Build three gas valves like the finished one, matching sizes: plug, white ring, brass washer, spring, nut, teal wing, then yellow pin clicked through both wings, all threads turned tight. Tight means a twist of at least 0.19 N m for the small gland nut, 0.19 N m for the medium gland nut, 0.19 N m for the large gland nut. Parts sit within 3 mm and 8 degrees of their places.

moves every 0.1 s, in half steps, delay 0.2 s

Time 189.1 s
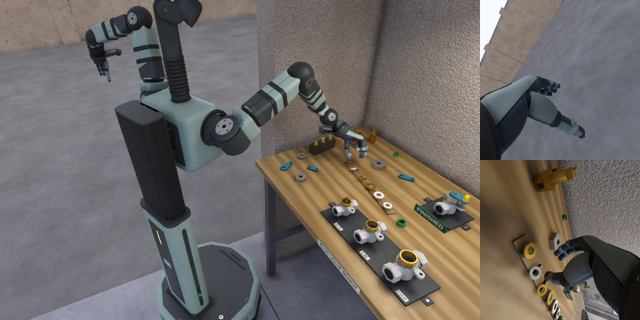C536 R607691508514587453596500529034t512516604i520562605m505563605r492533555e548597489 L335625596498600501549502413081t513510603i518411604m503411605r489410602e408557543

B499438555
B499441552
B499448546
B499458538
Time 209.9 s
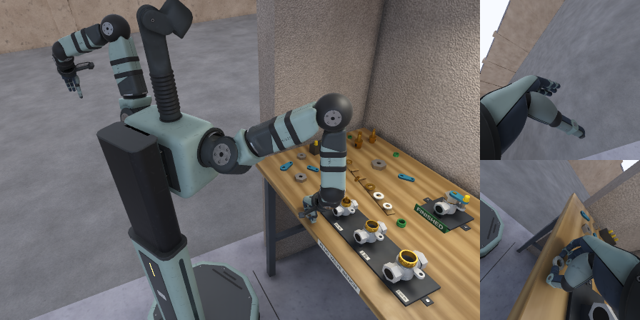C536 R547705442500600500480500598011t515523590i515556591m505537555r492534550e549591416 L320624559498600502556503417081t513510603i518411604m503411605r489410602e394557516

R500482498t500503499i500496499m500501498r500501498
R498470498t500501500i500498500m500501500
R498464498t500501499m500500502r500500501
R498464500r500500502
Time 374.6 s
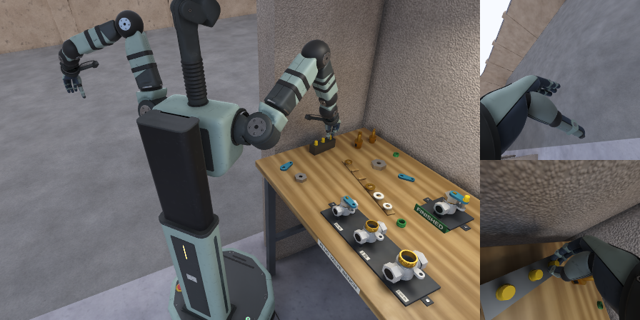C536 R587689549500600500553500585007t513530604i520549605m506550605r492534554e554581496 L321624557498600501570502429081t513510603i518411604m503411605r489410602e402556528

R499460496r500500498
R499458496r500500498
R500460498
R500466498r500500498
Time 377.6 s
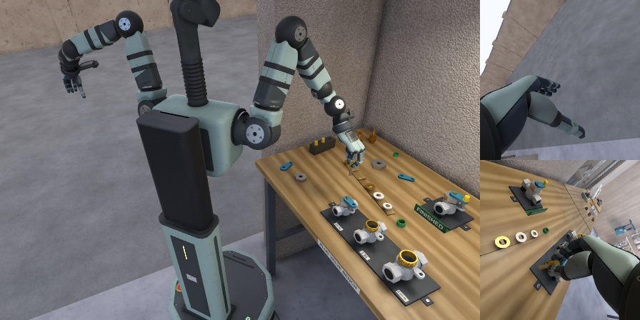C536 R583665455498600498536499407007t513530605i519548605m505550605r492536547e533561481 L321624557498600501570503429081t513510603i518411604m503411605r489410602e402556529

R476500413498556498500e530512499
R485506430498544500500
R492512447498534500500
R495518468498520500500
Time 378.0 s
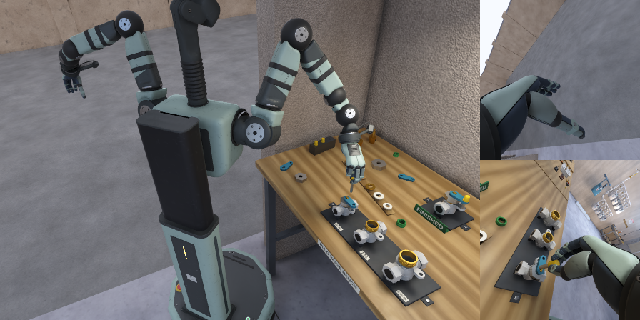C536 R579665439498600497499497400007t513530605i519548605m505550605r492536547e539563481 L321624557498600501570502429081t513510603i518411604m503411605r489410602e402556529

R498520488
R500514498
hold
hold
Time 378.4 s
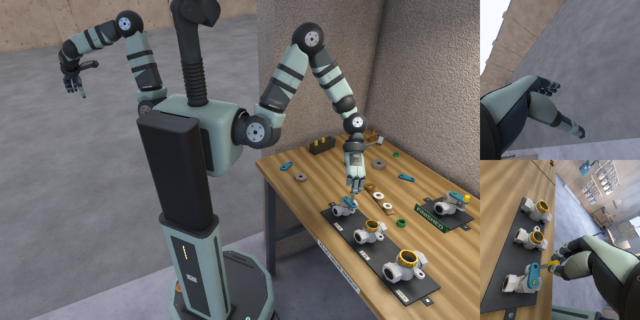C536 R579668433497600497486497401007t513530605i519548605m505550605r492536547e545565479 L321624557498600501570503429081t513510603i518411604m503411605r489410602e402556529

R498500498
hold
hold
hold
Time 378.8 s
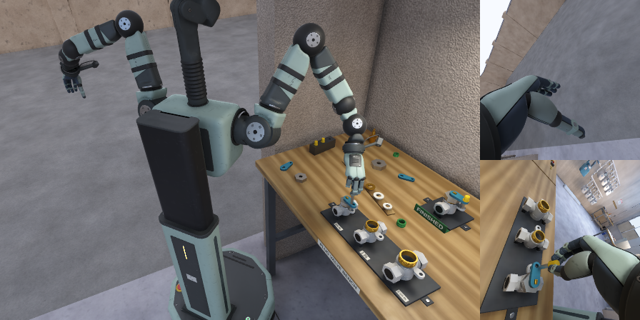C536 R578669433497600497487497401007t513530605i519548605m505550605r492536547e545565479 L321624557498600501570503429081t513510603i518411604m503411605r489410602e402556529

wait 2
R504498497502500502500
R510498496
R512498496503500504500
R510498496
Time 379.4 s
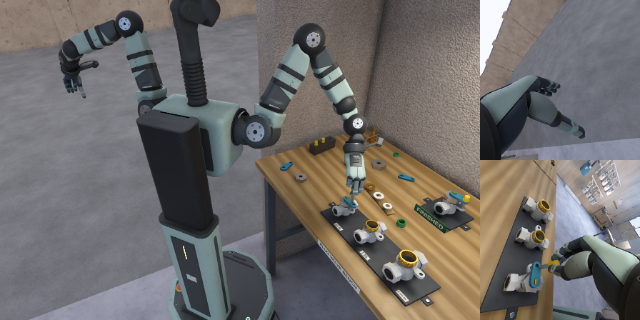C536 R579669433497600498487497401007t513530605i519548605m505550605r492536547e545566479 L321624557498600501570503429081t513510603i518411604m503411605r489410602e402556529

R506498497
R502500498
R497502496
R495506495
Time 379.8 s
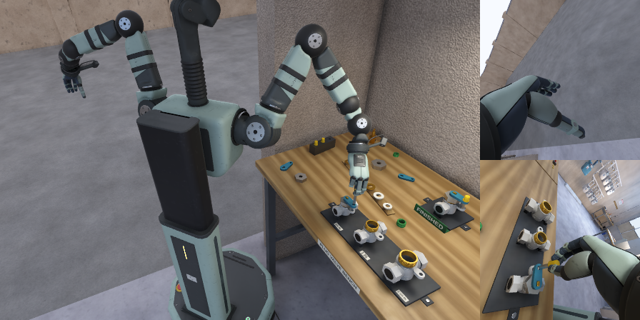C536 R581668433495600498487498401007t513530605i519548605m505550605r492536547e546566479 L321624557498600501570503429081t513510603i518411604m503411605r489410602e402556529

R495508495
R497508494500500502500
R500508498
R500510500i500497499
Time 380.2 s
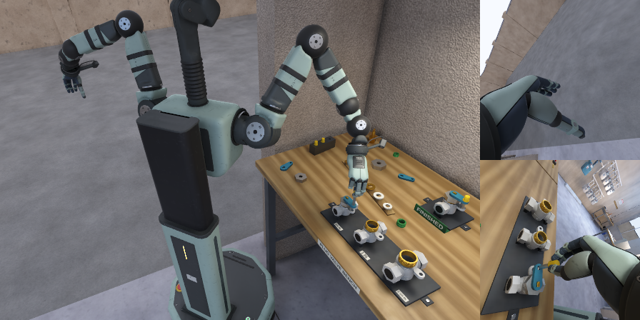C536 R580670432495600498487498401007t513530605i519548605m505550605r492536547e547567478 L321624557498600501570503429081t513510603i518411604m503411605r489410602e402556529

hold
hold
hold
R499508496
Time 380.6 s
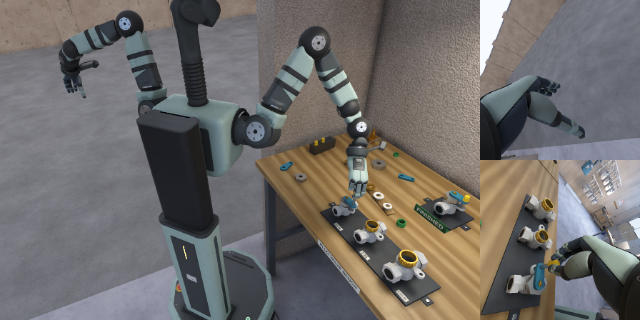C536 R580671433494600498487498401006t513530605i520548605m505550605r492536547e548567478 L321624557498600501570503429081t513510603i518411604m503411605r489410602e402556529

R498518498500500498500
R498524498
R498522498
R500522498t500512496i499496499m499492497
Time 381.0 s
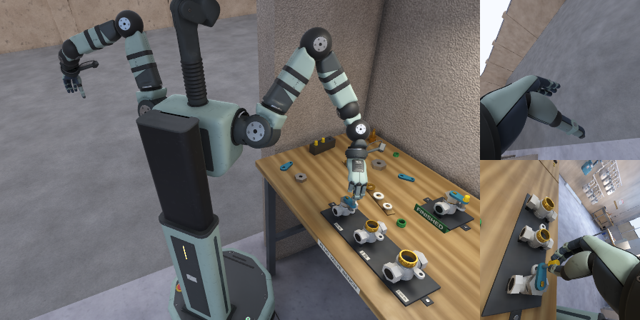C536 R580674433495600498487497401006t513530605i520548605m505550605r492536547e550569478 L321624557498600501570502429081t513510603i518411604m503411605r489410602e402556529

R500522498t500514495i499495499
R500524500t500515495
R502528500m500492497
R502526498i499494498
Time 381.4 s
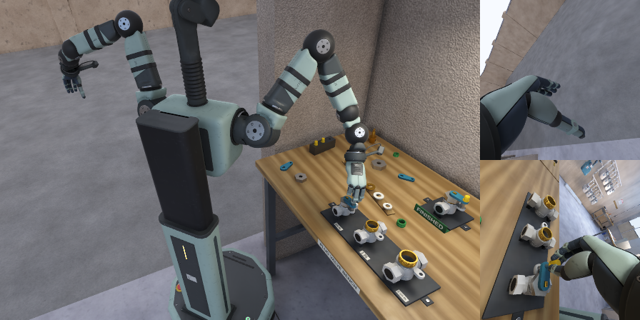C536 R580677433496600498487497401005t513531604i520548605m504549605r492536547e553571478 L321625557498600501570502429081t513510603i518411604m503411605r489410602e402556529

R500524498t500514495
R500518498
hold
hold
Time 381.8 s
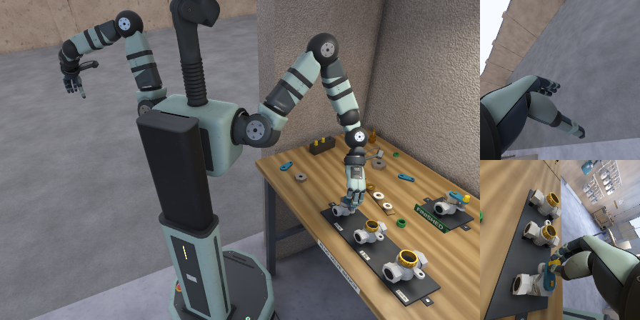C536 R580680432495600498487497401005t513530605i520548605m505549605r492536547e555573478 L321624557498600501570502429081t513510603i518411604m503411605r489410602e402556529

R500512498
R500514500
hold
R500514500
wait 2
R500508498
R502502498
R501496496
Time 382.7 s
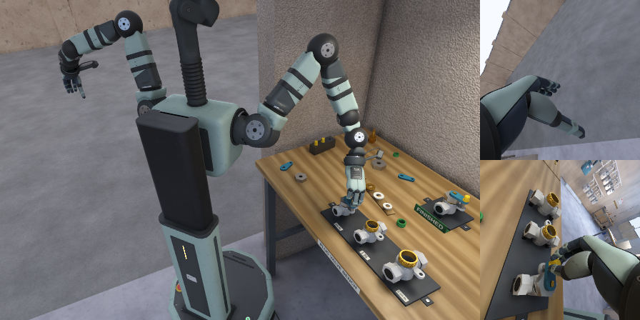C536 R580680432496600498487497401005t513531605i520548605m505549605r492536547e555573478 L321625557498600501570502429081t513510603i518411604m503411605r489410602e402556529

R501492496
R499492496
Rt501511496i499496498m500494497
Rt500504499i500499500m500498499
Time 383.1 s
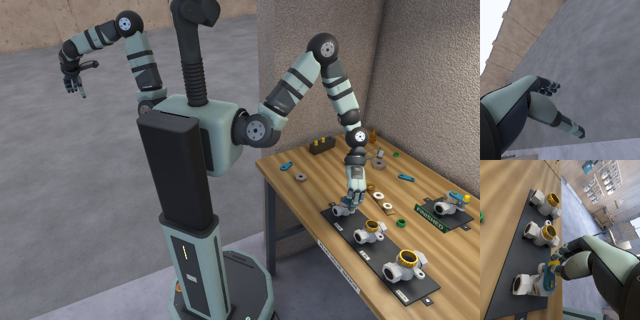C536 R580679432495600498487498401005t512530605i520547605m505550605r492536547e554572478 L321624557498600501570503429081t513510603i518411604m503411605r489410602e402556529

Rt500499500i500501500m500501500
hold
R500496498i500502500m500501500
Rt500500499m500501500
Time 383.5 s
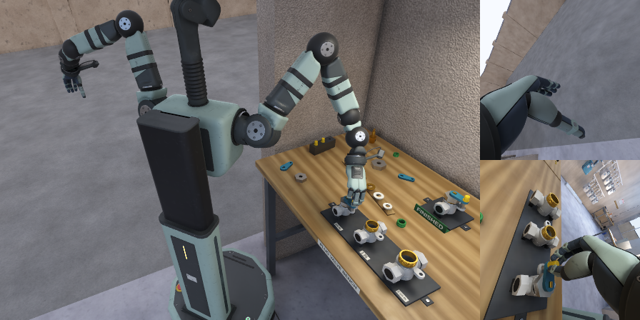C536 R580679432495600498487498401009t512528605i521548605m505551606r492536547e554572478 L321624557498600501570503429081t513510603i518411604m503411605r489410602e402556529

Rt500498499i500504500m500503499
Rt500494499i500507500m500506499r500499502
Rt500491500i500509500m500508500r500498505
Rt500493500m500505500r500498505
Rt500497500r500498505
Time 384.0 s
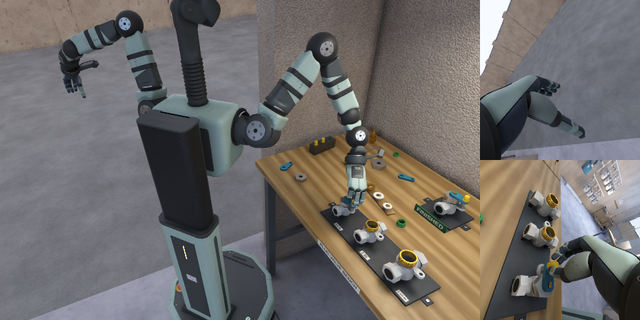C536 R581679432495600498487498401017t512524604i521553605m505555605r492536548e554572478 L321624557498600501570503429081t513510603i518411604m503411605r489410602e402556529

Ri499501500m501501500r500499504
hold
Rr500500502
hold
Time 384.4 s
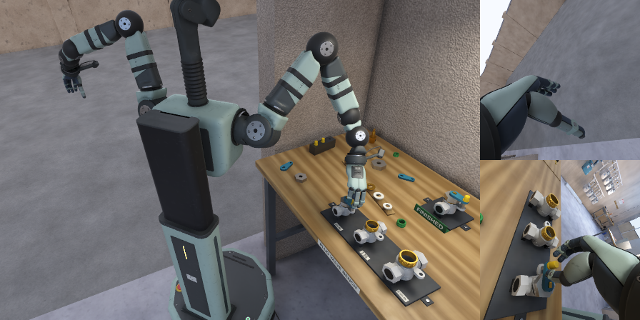C536 R581679432495600498487498401026t512520604i520559605m505559605r492533554e554572478 L321624557498600501570503429081t513510603i518411604m503411605r489410602e402556529

hold
R500470502500498500500
R506444513500492500500t500501500m500499500
R522444547502474500500t501504500i500499500m500498500
R539462583504456499500t500501500m500499500
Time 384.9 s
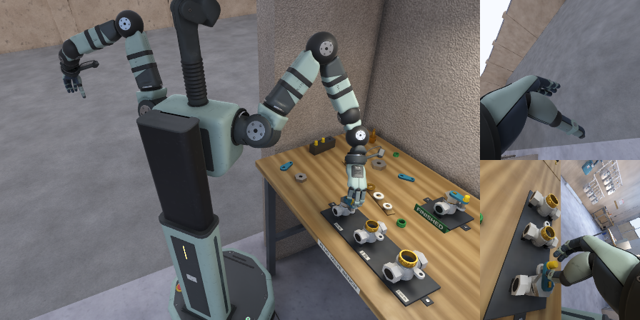C536 R581673433495600498489497401026t512520604i520558605m506559605r492534555e549568479 L322624557497600501570503429081t513510603i518411604m503411605r489410602e402556529

R551480603504446499500
R553492607502444500500t500498500
R553498607502442498500i500501500
R553502605504442497500
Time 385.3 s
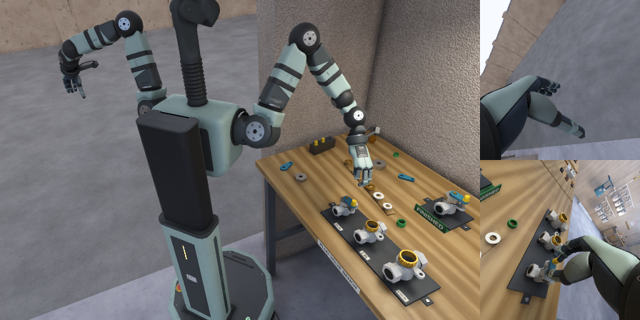C536 R589668451496600498520499402024t513521604i520558605m506558605r492534555e540566488 L321624557498600501570502429081t513510603i518411604m503411605r489410602e402556529

R553504605504442499500
R553504607504442499500
R553506607504444499500
R553506607504444497500
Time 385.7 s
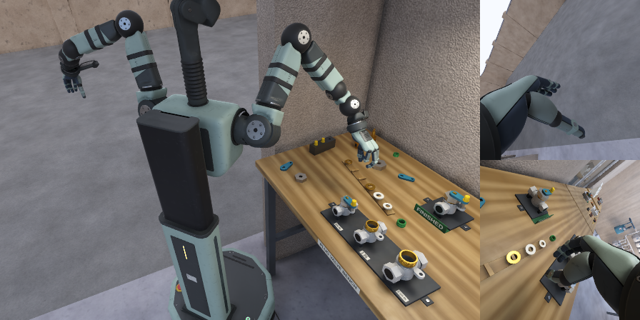C536 R602669477497600499563501423025t513520604i520559605m506558605r492534555e537569495 L321624557498600501570503429081t513510603i518411604m503411605r489410602e402556529

R553508605502444498500
R553508605502442498500
R553510605502442500500
R553510605504444499500
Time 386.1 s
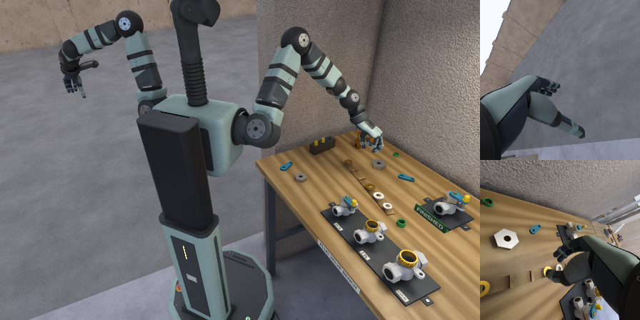C536 R611671498498600499587501451025t513520604i520559605m506558605r492534555e539574501 L321624557498600501570502429081t513510603i518411604m503411605r489410602e402556529

R553512605504444497500
R553512605502444498500
R553514605502442498500
R551516603502444498500
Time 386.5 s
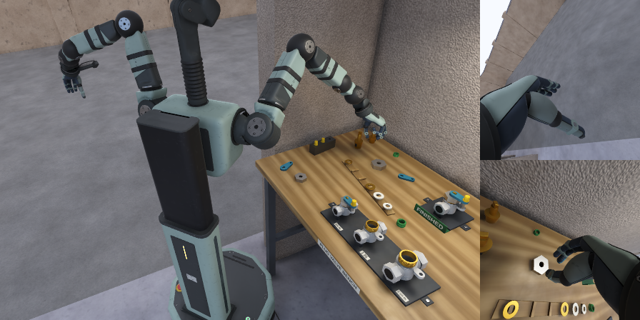C536 R624674524499600499600501496025t513520604i520559605m506558605r492534555e546581504 L321624557498600501570502429081t513510603i518411604m503411605r489410602e402556528

R547516594502450498500
R541514581502456500500
R532510562502466500500
R521510543502476500500
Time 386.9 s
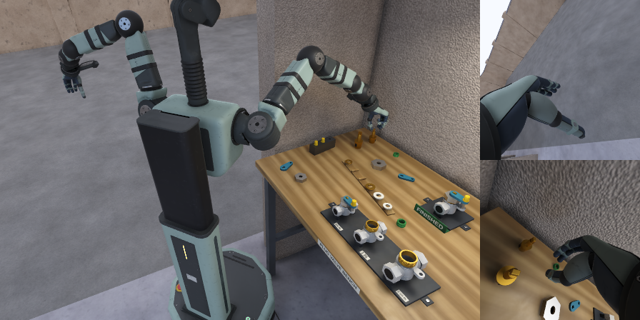C536 R633677543500600500595500530025t513520604i520559605m506558605r492534555e555593505 L321624557498600501570502429081t513510603i518411604m503411605r489410602e402556528

R512512526502484498500
R506514515500492498500
R501508508500496500500
R500502500
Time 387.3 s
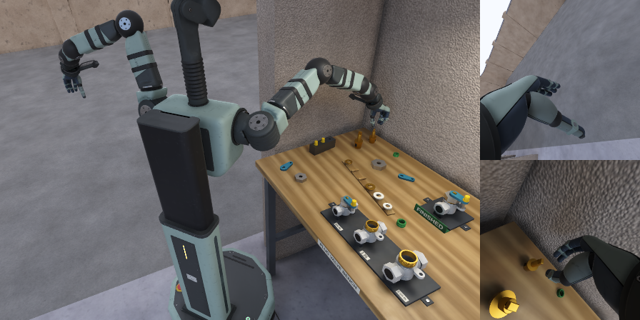C536 R637680552500600500589500546025t513520604i520559605m506558605r492534555e560601506 L321624557498600501570503429081t513510603i518411604m503411605r489410602e402556528

hold
hold
hold
hold
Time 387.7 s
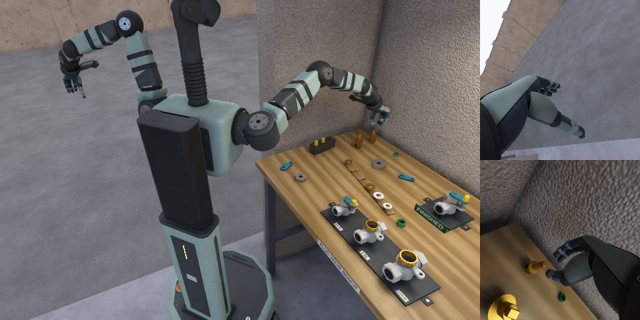C536 R637681552500600500589500546025t513520604i520559605m506558605r492534555e560601506 L321624557498600501570503429081t513510603i518411604m503411605r489410602e402556528

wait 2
R495506505
R492516511
R495526509
R498532502
R500534498
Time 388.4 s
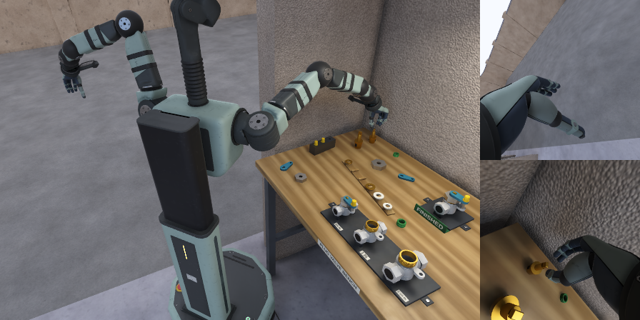C536 R636684554500600500589500546025t513520604i520559605m506558605r492534555e560604507 L321624557498600501570503429081t513510603i518411604m503411605r489410602e402556528

R500532498
R500520498
hold
hold
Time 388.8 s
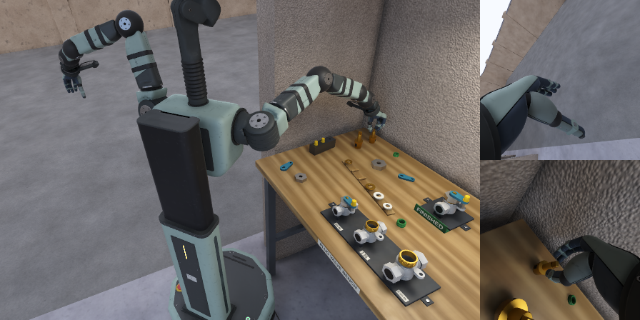C536 R636690554500600500589500546025t513520604i520559605m506558605r492534555e561608508 L321624557498600501570503429081t513510603i518411604m503411605r489410602e402556528

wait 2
Rt500503500i500498500m500497500
Rt500504500i500496500m500495500
hold
Rt500504500i500496500m500495500
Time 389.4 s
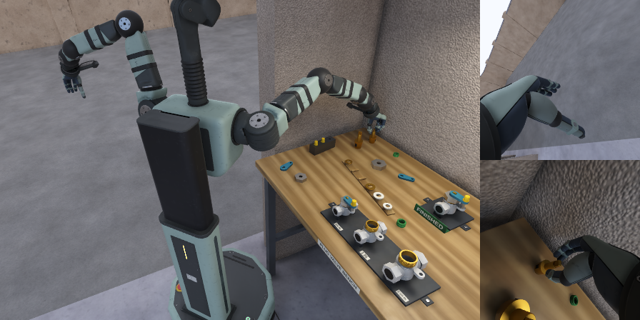C536 R636690554500600500589500546022t513522604i520557605m506556605r492534555e561608508 L321624557498600501570503429081t513510603i518411604m503411605r489410602e402556528

Rt500503500i500496500m500495500
Rt500503500i500496500m500495500
Rt500503500i500496500m500495500
Rt500503500i500496500m500501500
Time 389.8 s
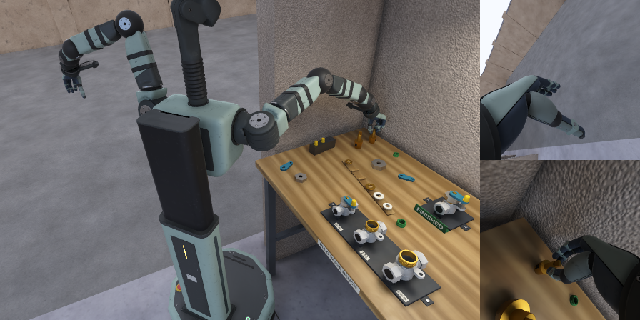C536 R636690554500600500589500546014t513526604i520553605m506551605r492534555e561608508 L321624557498600501570503429081t513510603i518411604m503411605r489410602e402556528

Rt500499500i500496500
Ri500496500
Ri500495500
Ri500495500
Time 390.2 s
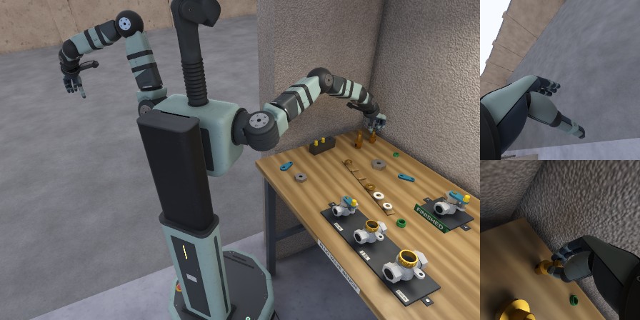C536 R636690554500600500589500546011t513527604i520548605m506551606r492534555e561608507 L321624557498600501570503429081t513510603i518411604m503411605r489410602e402556528

Ri500495500
Rt500505499i499498499m500497499
Rt501510498i499497498m499494498r500500498
Rt501512497i499497498m499493498
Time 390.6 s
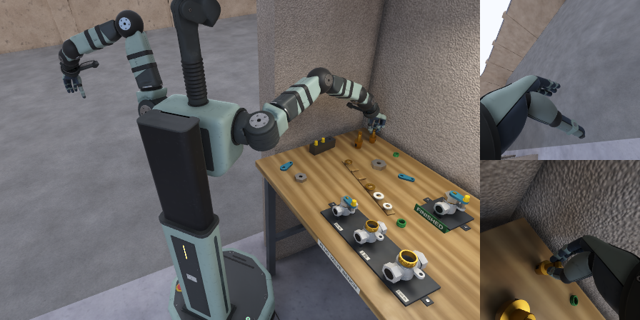C536 R636690554500600500589500546009t513526604i520543606m506551605r492534555e561608508 L321624557498600501570503429081t513510603i518411604m503411605r489410602e402556528

Rt500508498m500495498r500500497
Rm500494498
Rr500500498
Rt500507498r500500498
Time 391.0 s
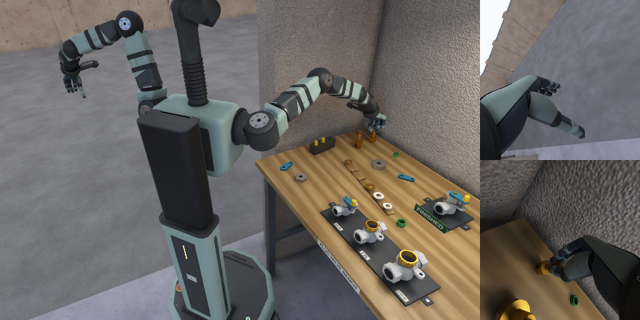C536 R636690554500600500589500546004t513529604i519542604m505550606r492534552e561608508 L321624557498600501570503429081t513510603i518411604m503411605r489410602e402556528

Rm500493497r500500498
hold
Rt500508497r500500498
Rm499493497r500500498
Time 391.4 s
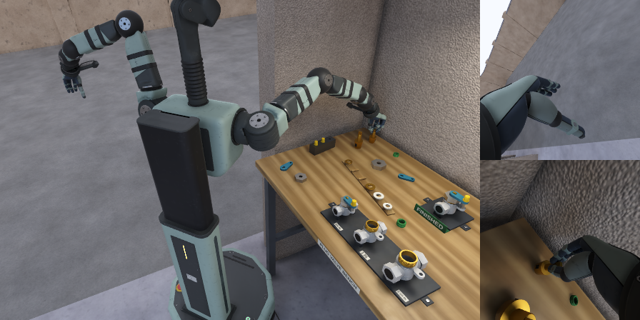C536 R636690554500600500589500546004t513529604i519542604m506550606r492534550e561608508 L321624557498600501570503429081t513510603i518411604m503411605r489410602e402556528

R500496498t499509497r500501498
R500492498
R500478498r500501499
R498456498t499510497i499498499m500492496r500501499
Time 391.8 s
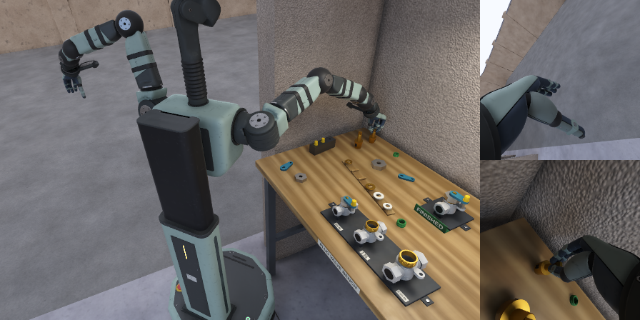C536 R636690554500600500589500546004t513530604i519542604m505550606r492534548e561608507 L321624557498600501570503429081t513510603i518411604m503411605r489410602e402556528

R496440499t500511497i499497499m500491496
R495432497r500501499
R497446496
Rt499511496i500498499
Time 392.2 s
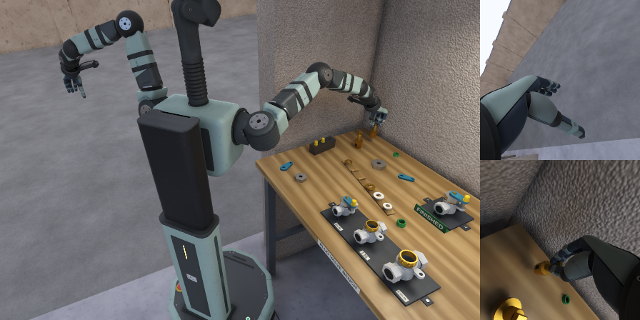C536 R636678554500600500589500546003t513530604i519541604m506550606r492536547e559601506 L321624557498600501570503429081t513510603i518411604m503411605r489410602e402556528

R500494498
hold
Ri500499500m499490495
R498504498
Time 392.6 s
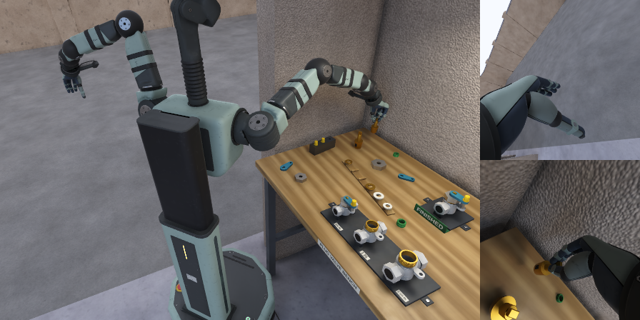C536 R636677554500600500589500546003t513530604i519541604m506550606r492536547e559599506 L321624557498600501570503429081t513510603i518411604m503411605r489410602e402556528

R498518498
R500532498
R500538498
R500540498
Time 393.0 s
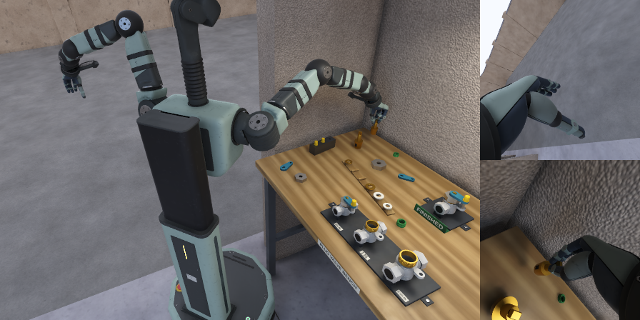C536 R636680554500600500589500546003t513530604i520541604m506550606r492536547e560602506 L321624557498600501570503429081t513510603i518411604m503411605r489410602e402556528

R500538498
R498530498
R498520498i500501500
R498508498
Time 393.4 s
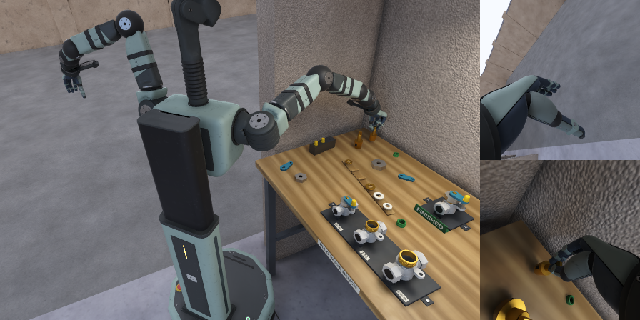C536 R636689554500600500589500546003t513530604i520541604m506550606r492536547e561607507 L321624557498600501570503429081t513510603i518411604m503411605r489410602e402556528

R500502498
Rt499505498m499494497
Rt500499500i500499500m500499500
Ri500500501m500501500
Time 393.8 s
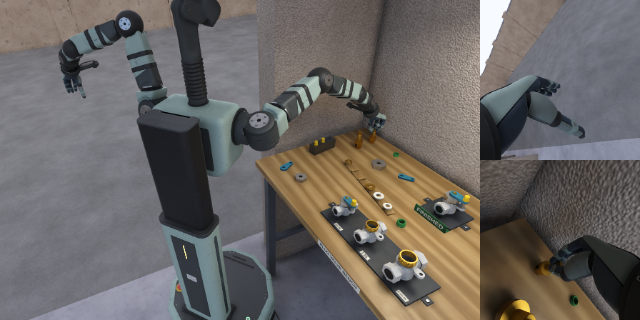C536 R636690554500600500589500546004t513530604i520542604m506550606r492536547e561608507 L321624557498600501570503429081t513510603i518411604m503411605r489410602e402556528

Ri500501500
Rt500499500i500502500m500501500
Rm500501500
Rt500495500i500507500m500505500
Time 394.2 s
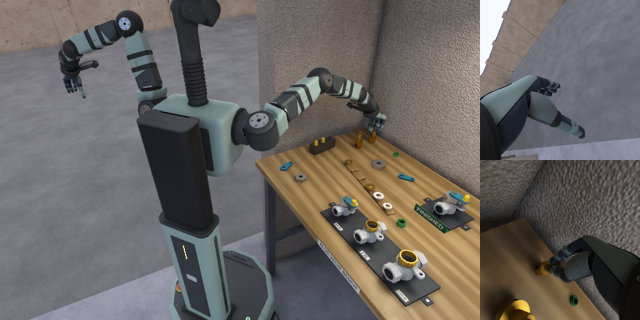C536 R636690554500600500589500546006t513528604i520542605m506552606r492536547e561608507 L321624557498600501570503429081t513510603i518411604m503411605r489410602e402556528

Rt500493500i500512500m500505499r500499504
Rt499495500m500503499r500498505
Rr500498506
Ri500503501m499500500r500499505
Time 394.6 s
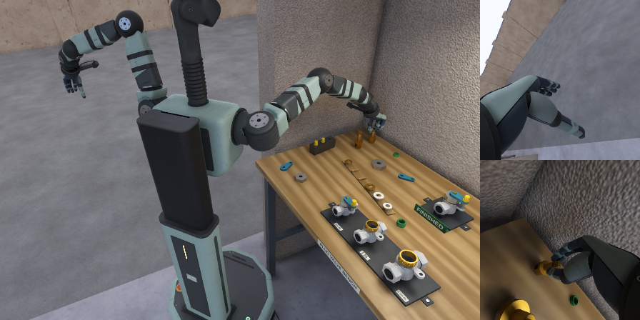C536 R636690554500600500589500546019t513522604i520552604m506556605r492535550e561608507 L321624557498600501570503429081t513510603i518411604m503411605r489410602e402556528

Rt500501500
Rr500500502
R499500496
Rr500500501
R499498496
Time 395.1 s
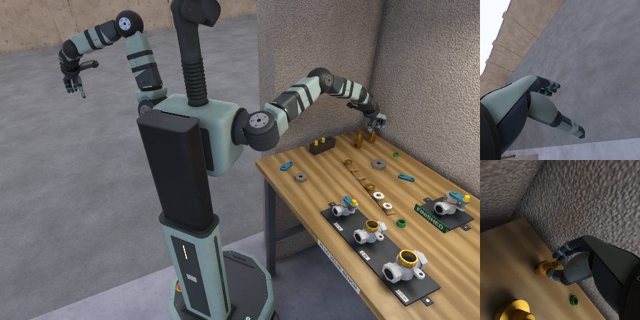C536 R636690554500600500589500546020t513523604i520555605m505556605r492534555e561608507 L321624557498600501570503429081t513510603i518411604m503411605r489410602e402556528

hold
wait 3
R496498499
R493498497t500501500i500498500m500498500
Rt500504500i500495500m500495500
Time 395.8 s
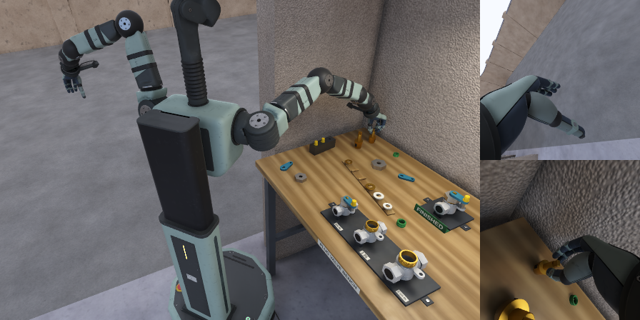C536 R636690554500600500589500546020t513523604i520555605m505556605r492534555e561608507 L321624557498600501570503429081t513510603i518411604m503411605r489410602e402556528

Ri500495500
Rt500504500i500494500m500495500
Rt500504500i500494500m500495500
Ri500494500m500495500
